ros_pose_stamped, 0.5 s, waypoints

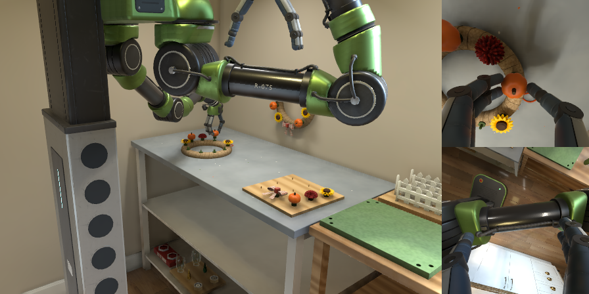R 173 -373 1351, -1 1 -100, 48 -88 -1, 126, tips 0 -75 146, 12 74 147, -12 74 147. L 701 570 874, 0 0 -100, 99 16 0, 34, tips 0 26 146, 12 -26 147, -12 -25 147. Base. Camera -362 -985 1371, 55 78 -30, 82 -58 1
right_pose: {position: {x: 0.1731, y: -0.3735, z: 1.3506}, orientation: {x: -0.969, y: -0.247, z: 0.001, w: 0.005}}
right_gripper: {position: 0.1261}
right_thumb: {thumb_x: 0.0000, thumb_y: -0.0749, thumb_z: 0.1456}
right_index: {index_x: 0.0115, index_y: 0.0736, index_z: 0.1467}
right_middle: {middle_x: -0.0115, middle_y: 0.0736, middle_z: 0.1467}
left_pose: {position: {x: 0.7011, y: 0.5698, z: 0.8742}, orientation: {x: -0.646, y: -0.763, z: -0.001, w: 0.000}}
left_gripper: {position: 0.0343}
left_thumb: {thumb_x: 0.0000, thumb_y: 0.0256, thumb_z: 0.1456}
left_index: {index_x: 0.0115, index_y: -0.0263, index_z: 0.1468}
left_middle: {middle_x: -0.0115, middle_y: -0.0253, middle_z: 0.1468}
base: {forward: 0.0000, left: 0.0000, turn_left: 0.000}

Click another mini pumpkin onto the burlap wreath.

right_pose: {position: {x: 0.1729, y: -0.3735, z: 1.3506}, orientation: {x: -0.969, y: -0.247, z: 0.002, w: 0.005}}
left_pose: {position: {x: 0.7010, y: 0.5696, z: 0.8681}, orientation: {x: -0.646, y: -0.763, z: -0.001, w: 0.001}}
left_gripper: {position: 0.0196}
left_thumb: {thumb_x: 0.0000, thumb_y: 0.0196, thumb_z: 0.1442}
left_index: {index_x: 0.0115, index_y: -0.0206, index_z: 0.1457}
left_middle: {middle_x: -0.0115, middle_y: -0.0206, middle_z: 0.1458}
base: {forward: -0.0001, left: -0.0001, turn_left: 0.000}
